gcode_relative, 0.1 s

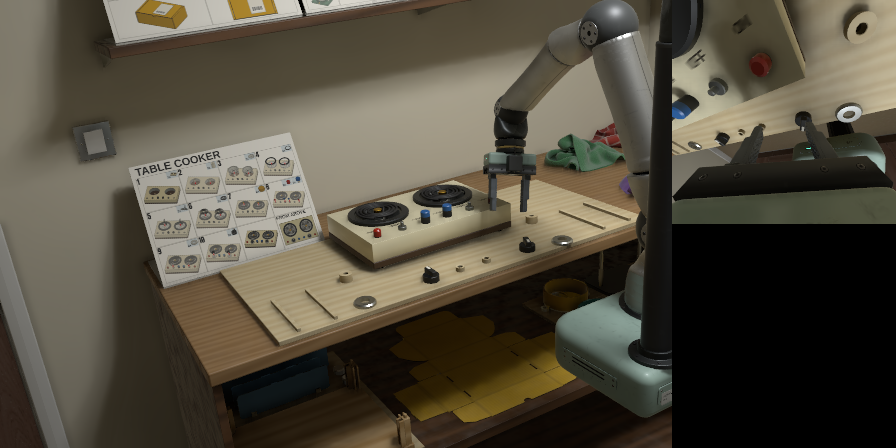R 424 59 102, -28 29 -92, -39 -90 -17, 60. Base. Camera -776 1033 690, 85 -38 -36, -45 -89 -11

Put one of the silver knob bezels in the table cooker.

G91 G1 X-8.1 Y-9.3 Z-5.4 A-1.6 B-2.5 C2.5 S60.4
